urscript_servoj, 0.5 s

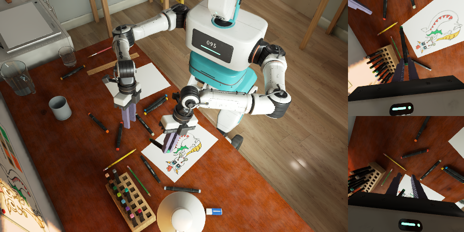R joints 92 20 -73 71 81 -97 127, 591 -97 167, 18 9 -98, -96 -21 -20, 37. L joints 103 27 -90 81 87 -81 -64, 606 110 181, 35 -10 -93, -82 46 -35, 13. Torso joints 243. Base. Camera 1034 441 1133, -48 -34 -81, -60 80 2
servoj([1.6019, 0.3520, -1.2742, 1.2428, 1.4162, -1.6849, 2.2130]) # right
rq_move(182) # right
servoj([1.7943, 0.4768, -1.5771, 1.4175, 1.5222, -1.4068, -1.1111]) # left
rq_move(229) # left
set_torso([0.243])
set_base([0.000, 0.000, 0.0000])

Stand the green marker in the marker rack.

servoj([1.6069, 0.3560, -1.3840, 1.1190, 1.3406, -1.7567, 2.2413]) # right
servoj([1.8008, 0.3863, -1.5749, 1.2773, 1.4787, -1.3747, -1.5148]) # left
rq_move(255) # left
set_torso([0.245])
set_base([0.000, 0.000, -0.0001])
